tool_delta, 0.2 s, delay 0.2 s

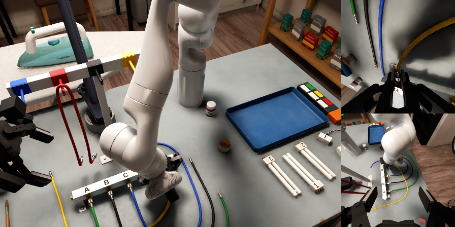R -226 436 302, 65 75 15, 22 1 -98, 85. L -18 722 446, 21 90 37, -85 35 -39, 12. Camera 779, 0 73 68, 100 1 0

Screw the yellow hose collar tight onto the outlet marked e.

R500500500500500500501 L500497501480499505495
